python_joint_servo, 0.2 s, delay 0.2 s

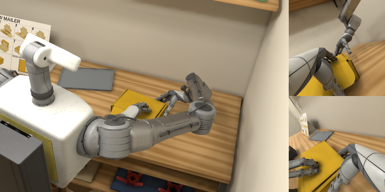R joints 65 40 -73 59 134 -60 -12, 674 -125 879, -61 45 -66, 71 67 -20, 104, tips 9 -10 133, 24 119 132, 6 115 135, -11 113 131. L joints 42 18 -87 101 -29 -84 106, 560 -89 865, 52 -19 -84, -85 -2 -52, 104, tips 8 15 131, 25 -110 135, 7 -113 135, -11 -112 131. Torso joints 767. Base. Camera -522 -645 2111, 66 34 -67, 50 -86 6
right.servo_j([1.142, 0.701, -1.273, 1.030, 2.331, -1.043, -0.213])
right.gripper.move(0.104)
right.move_thumb(0.009, -0.010, 0.133)
right.move_index(0.024, 0.119, 0.132)
right.move_middle(0.006, 0.115, 0.135)
right.move_ring(-0.011, 0.113, 0.131)
left.servo_j([0.734, 0.320, -1.514, 1.771, -0.501, -1.460, 1.853])
left.gripper.move(0.104)
left.move_thumb(0.008, 0.015, 0.131)
left.move_index(0.025, -0.110, 0.135)
left.move_middle(0.007, -0.113, 0.135)
left.move_ring(-0.011, -0.112, 0.131)
torso.move(0.767)
base.move(0.000, 0.000, 0.000)

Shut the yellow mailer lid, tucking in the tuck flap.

right.servo_j([1.139, 0.697, -1.271, 1.029, 2.330, -1.055, -0.226])
right.gripper.move(0.092)
right.move_thumb(0.008, -0.010, 0.134)
right.move_index(0.027, 0.111, 0.135)
right.move_middle(0.007, 0.109, 0.136)
left.servo_j([0.769, 0.322, -1.468, 1.806, -0.398, -1.487, 1.822])
left.move_thumb(0.008, 0.014, 0.131)
left.move_index(0.025, -0.111, 0.136)
left.move_ring(-0.011, -0.113, 0.131)
torso.move(0.768)
